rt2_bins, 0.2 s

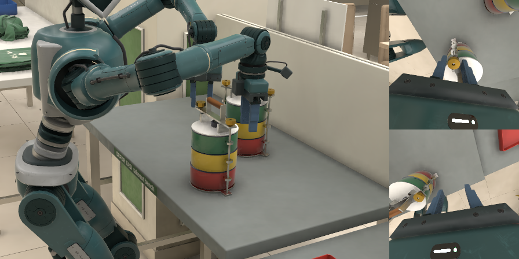R 452 -302 1072, -1 -1 -100, 12 -99 1, 50. L 372 -48 1043, 0 -1 -100, 97 -25 0, 34. Base. Camera 101 -1680 1584, 14 92 -35, 99 -14 3

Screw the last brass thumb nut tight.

0 128 128 128 128 128 128 140 128 128 128 128 128 127 254 128 128 128
